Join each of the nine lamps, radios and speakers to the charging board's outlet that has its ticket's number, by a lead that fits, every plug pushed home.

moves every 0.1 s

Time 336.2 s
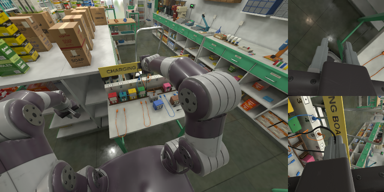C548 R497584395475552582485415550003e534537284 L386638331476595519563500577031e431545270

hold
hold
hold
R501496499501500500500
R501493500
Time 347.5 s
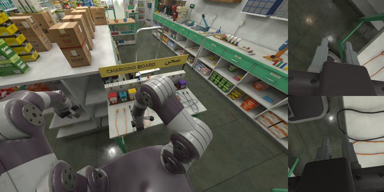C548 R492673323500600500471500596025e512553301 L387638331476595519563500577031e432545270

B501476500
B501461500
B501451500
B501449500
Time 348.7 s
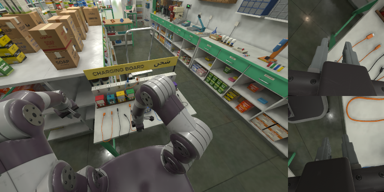C548 R492673324500600500471500596025e512553301 L387638331476595519563500578031e432545271

hold
hold
hold
hold
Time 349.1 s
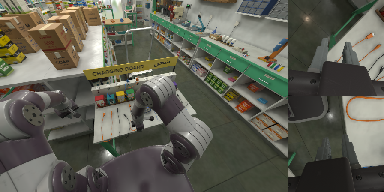C548 R492673323500600500471500596025e512553301 L386638331476595519563500577031e432545270

R503500504500496497526
R507501510500492494500
R512502520501484488500
R518503530503477483500
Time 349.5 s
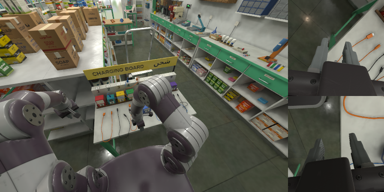C548 R495674330513599501455505589051e509555304 L386638331476595519563500578031e431545270

R522504536507472479500
R523504539510468477500
R518504537514467479500
R511504533516468482500
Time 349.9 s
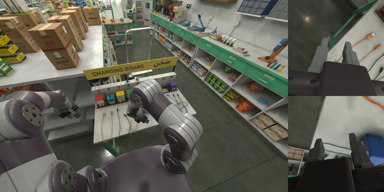C548 R503676344535591522426512566051e504562307 L386638331476595519563500577031e432545270

R501504528518469486500
R491504524519468489500
R478504520520466493500
R467504517519465498500
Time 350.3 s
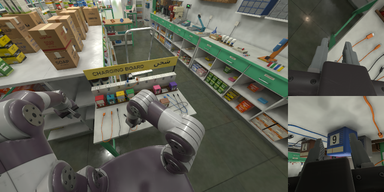C548 R498679356526572564404514523051e501571303 L386638331476595519563500578031e432545270

R454504513518464502500
R445505510516462505500
R439505507513463508500
R438504504509465510500
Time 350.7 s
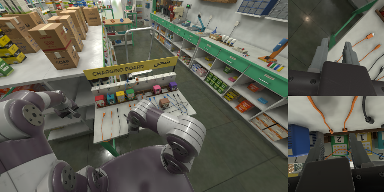C548 R474681361482556581404507474051e501582300 L386638331476595519563500577031e431545270

R448503501505471509500
R461501500503479507500
R477500500501487505500
R489499499500493503500
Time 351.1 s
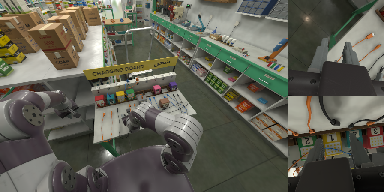C548 R459682362457550575414501450051e502588302 L386638331476595519563500577031e432545270

hold
hold
hold
R499502501500500501478
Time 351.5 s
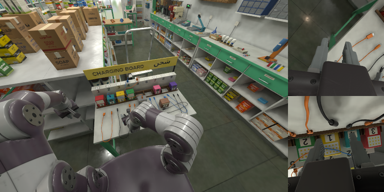C548 R459682361456550574414500449051e502588303 L386638331476595519563500577031e432545270

R497505503
R495509504
R495511504500501500500
R496511503
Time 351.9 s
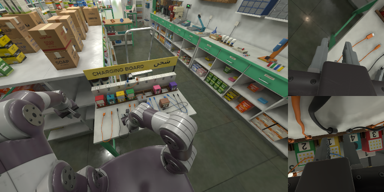C548 R457686364456550575414500450029e500592304 L386638331476595519563500578031e432545270

R499510500
R500507499
R501504499
R501503500
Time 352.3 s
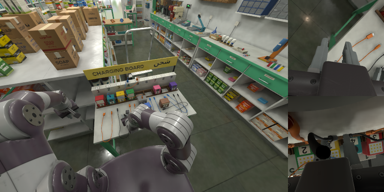C548 R456689364456550575414500450029e499595305 L386638331476595519563500577031e432545270

R501502500
R501501499
hold
hold
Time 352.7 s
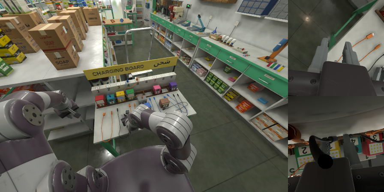C548 R456690364456550575414500450029e499596305 L386638331476595519563500577031e431545270

R501501499500500500472
hold
hold
hold
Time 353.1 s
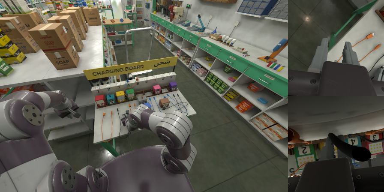C548 R456690364456549575414500450011e499596305 L386638331476595519563500577031e432545271

hold
hold
R502500499
R504495496
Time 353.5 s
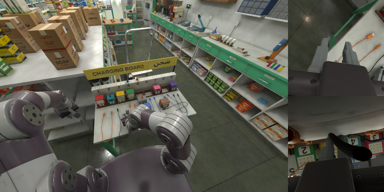C548 R456690364456549575414500450011e499596305 L386638331476595519563500577031e432545270

R506489493499501500500 L501499499500500500519
R510479490499503501500 L501499499499501501500
R516472490499507502500 L501500500498503502500
R526470495497517506500 L500504503494510505500
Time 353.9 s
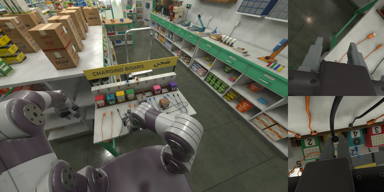C548 R462680360461550577410496457011e501588301 L386639331474595518566504575050e431546271

R537472503494528510500 L498509506488517508500
R545476512491539515500 L495514510482527513500
R550480517490546520500 L494518513477535517500
R548483517490549523500 L494521514475540520500
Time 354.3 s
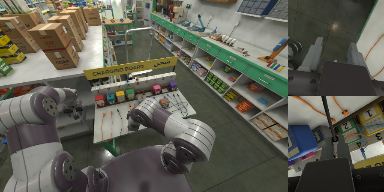C548 R481671365494556583406470514011e506577298 L384646336460592504587536535050e430551281

R544484516490550525500 L495522515474543521500
R537484514490550527500 L499522516474545522500
R528485512491549529500 L503522517475546522500
R519486509493548530500 L510523518476546522500
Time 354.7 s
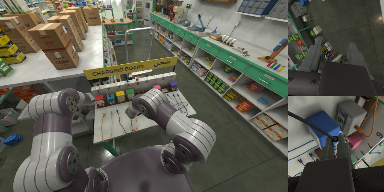C548 R495665371522571566457446573011e509568302 L383656343437577506569560459050e433560292

R512486507494548531500 L517523519477546523500
R505486505494547532500 L525523521479547523500
R498486503495546533500 L533523524480547522500
R493487501497546533500 L542524527481548523500
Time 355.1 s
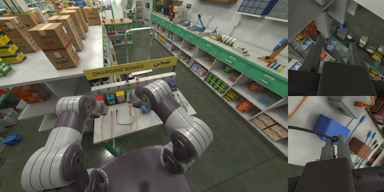C548 R496659372522587544539451578011e512561306 L394666353427560533503550414050e440571297

R489488499498545533500 L550524529483549523500
R487491498498543534500 L558524531485550522500
R487493498499541533500 L564523532486550521500
R489496498500534527500e507495499 L566521532488548519500e513525500
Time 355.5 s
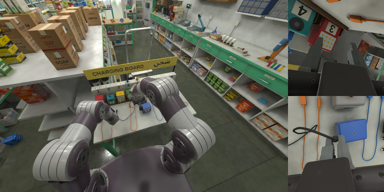C548 R491656372502594534592485536011e516558306 L419676367446551568431520431050e448582301

R492499498500525520500 L563520530491544517500
R495502498500515512500 L551515524494535513500
R498503499500507506500 L536509516496525509500
R499503499 L520505508498515504500
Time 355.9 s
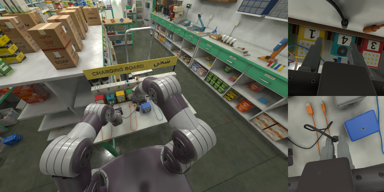C548 R489657371494594534598500517011e518556306 L438682376472550582405500467050e452589302

R500502499 L508501503499507501500
hold
R500499499
hold
hold
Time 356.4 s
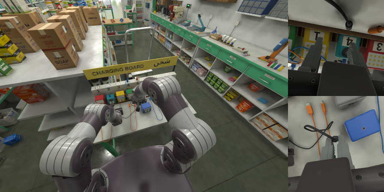C548 R489657371494594534598500517011e518557307 L439682377475550583404500471050e452589302

Re502504498 Le500507489
hold
hold
L499502496500495500474
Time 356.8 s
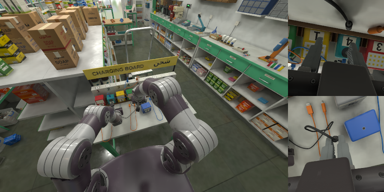C548 R489657372494594534598500518011e518558306 L438682377475550583404500471050e451589301

L496505493501490500500
L494508491501486500500
L494511490500484500500
L496513492500488500500
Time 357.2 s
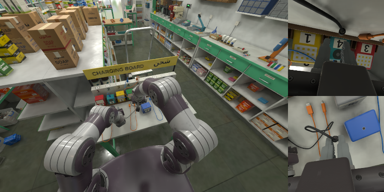C548 R489657372494594534598500517011e518558306 L436686374460550577412500453024e456593303

L498511495500494500500
L499508497
Re500499501 L499504499e500508496
L500503499
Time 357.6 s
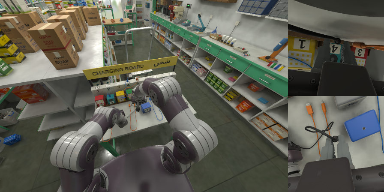C548 R489657371494594534598500518011e518558306 L436689373456550574414500449024e457597303

L500502499
hold
hold
L500500499500500500476
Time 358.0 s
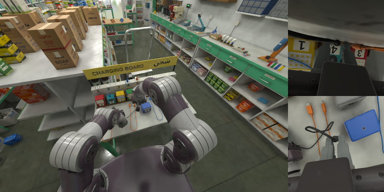C548 R489657372494594534598500517011e518557306 L436690373456550574414500449024e457597303

hold
hold
hold
hold
hold
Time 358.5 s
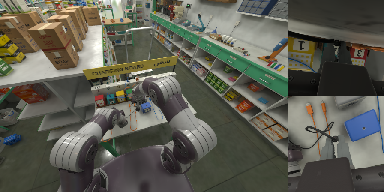C548 R489657372494594534598500517011e518557306 L436690373455550574414500449010e457597303

L502495496
L504489493500499500500
L504481488501497498500
L500475484502492496500
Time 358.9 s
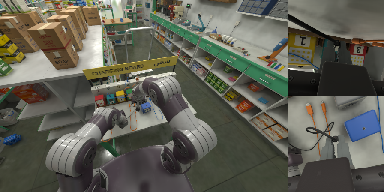C548 R489657371494594534598500518011e518557306 L437686369455550574415501447010e458593300

L489471481505482491500
L477470481508472485500
L468470482511462478500
R500498500 L465471484514455474500
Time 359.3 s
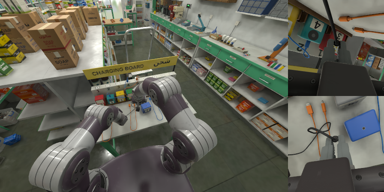C548 R489657372494594534598500518011e518557306 L429673362441554560443525422010e457581296

R500494500 L468472486516453473500
R501491501 L474472488517454472500
R502487501500501500500 L482471490518455471500
R502483502 L489470492519455470500
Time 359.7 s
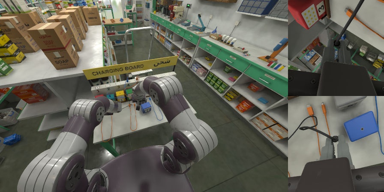C548 R490654372494594534599500517011e519556305 L418662357435569532518555418010e452569293

R502481502500501500500 L496471494520455470500
R502480503 L501472496520456470500
R502480503501501500500 L507472497521457470500
R502481503 L511472498522457470500
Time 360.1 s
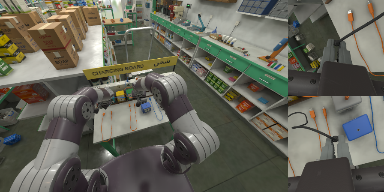C548 R490646374494594535599500516011e521552303 L419650356454586519581550470010e447559288

R502481502500501500500 L514472498521458470500
R502482502 L515474498521461470500
R502485502500501500500 L514478499518468475500
R502489502 L511483499513476481500
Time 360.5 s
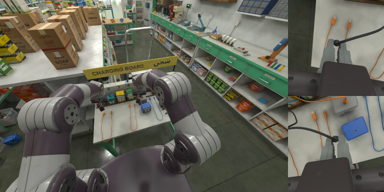C548 R491639375495594535599500515011e522550302 L425640355478594527594513531010e444552279

R501494501 L506490500508486488500
R500497500 L503496499503494494500
L501498499501498498500
hold
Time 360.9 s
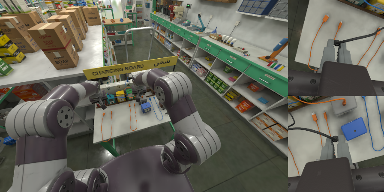C548 R491637376495594535599500514011e522550301 L426637355484594531590500544010e443550276

L500499499
hold
R501499499
hold
L500499499
L499499499
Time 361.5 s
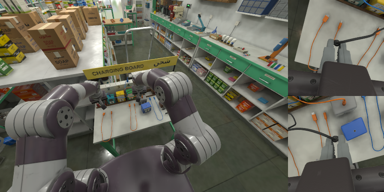C548 R491637376495594535599500514011e522550301 L426637356484594532590500544010e443550276

hold
hold
hold
B502496500
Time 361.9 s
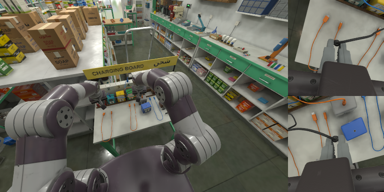C548 R491637376495594535599500514011e522550301 L426637356484594532590500544010e443550276

B508486500
B515473500
B521461499
B525455499
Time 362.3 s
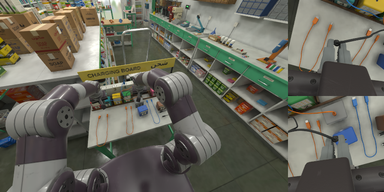C548 R492637376495594535599500514011e521550300 L427637356485594532590500544010e442551275

L503500502 B525455500
B521462500
B515473500
B507487500
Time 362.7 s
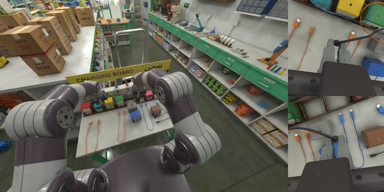C548 R491637375494594534599501514011e520550299 L425637355484594531590501544010e441550274

hold
hold
hold
hold
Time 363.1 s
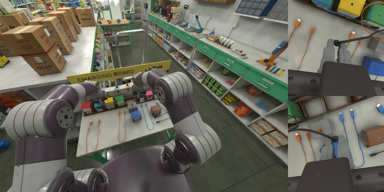C548 R492637376495594535599500514011e523550302 L426637356485594532590500544010e444550277

hold
hold
hold
hold
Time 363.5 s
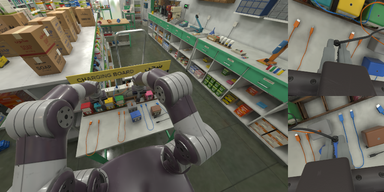C548 R491637375495594535599500514011e522550301 L426637356484594532590500544010e443551277

hold
hold
hold
R491499496501499500500 L488499495500497500500
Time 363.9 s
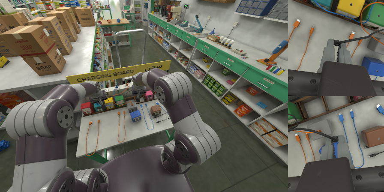C548 R491637375495594535599500514011e522550301 L426637356484594531590500544010e443551277

R479499492502498500500 L472499491501493500500
R460498487503497501500 L452499486501488501500
R443498483505496502500 L436499481501483501500
R432499480506495502500 L428499478501481502500
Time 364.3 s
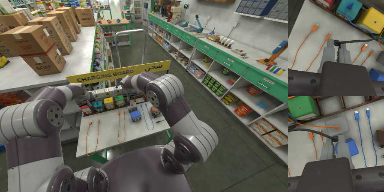C548 R472637370493591540598500519011e516551300 L403637349479593529579499561010e437550275

R427499479506494502500 L430499479501482502500
R424499485506494502500 L444498483501485502500
R423499495505494503500 L460498487501489502500
R429502515505495503500 L480498493500494502500
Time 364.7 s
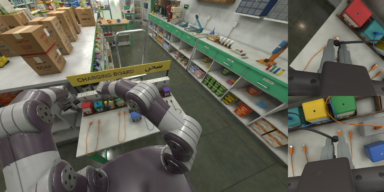C548 R440637366488588546596499527011e501558300 L382637343472593526566499575010e430552275

R438507532504496502500
R456522540503497502500
R475536539 L502499500
R490541526
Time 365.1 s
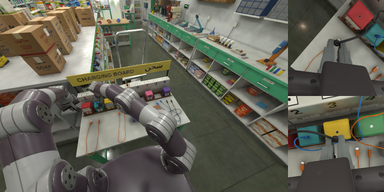C548 R424646380486587547596499529011e485577311 L382637343471592525565500576010e430552275

R498536510
R501521501
R502507499
hold
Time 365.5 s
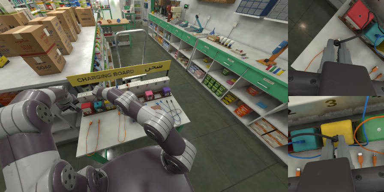C548 R422656383485586549596500530011e483584314 L382637343471592525565500576010e430552275

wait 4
R501499499 L502498499
hold
hold
hold
R501500500
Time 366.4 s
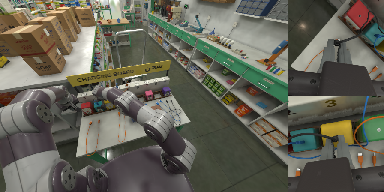C548 R423656383485586548596500530011e483584314 L382637343471592525565500576010e430552275

R501502501
R501503501
R501503501
R502503501
